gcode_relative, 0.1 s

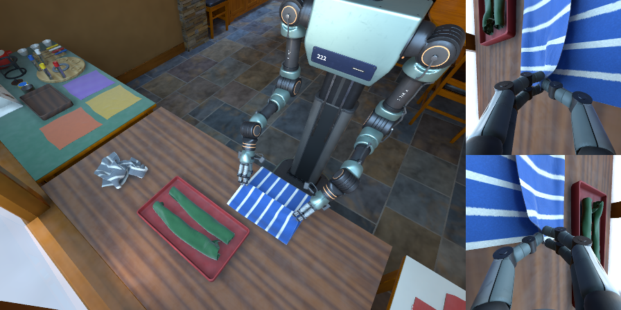R 514 -125 838, 58 33 -75, 79 -1 61, 0, tips 0 -8 144, 12 6 145, -12 9 146. L 515 137 838, 57 -34 -75, -80 0 -60, 0, tips 0 4 142, 12 -6 144, -12 -6 145. Base. Camera 979 168 1724, -49 -38 -78, -61 79 0

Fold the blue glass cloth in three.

T1 G91 G1 X-3.9 Y-0.5 Z-2.3 A0.0 B0.0 C0.0 S0.6
T2 G91 G1 X-3.6 Y0.1 Z-3.1 A0.6 B-0.2 C0.0 S0.0
